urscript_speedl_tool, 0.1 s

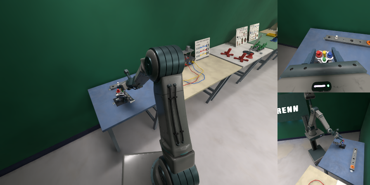R -141 538 628, -61 58 53, 66 1 75, 54. Camera 1526, 0 70 71, 100 0 0

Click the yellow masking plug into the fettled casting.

speedl(in_tool([0.076, 0.000, -0.169, -0.02, -0.03, -0.03]), a=5)
rq_move(80)
